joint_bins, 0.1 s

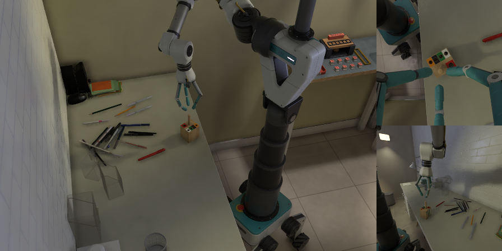R joints 69 110 -105 133 -101 56 -98, 178 -363 196, 0 16 -99, 50 -85 -14, 27, tips 0 -20 200, 17 10 200, -17 10 199. Torso joints 496. Base. Camera 1093 722 1554, -44 -53 -72, -77 64 0

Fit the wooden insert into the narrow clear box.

126 123 124 125 124 123 131 39 128 128 128 128 128 128 128 128 128 128 128 128 128
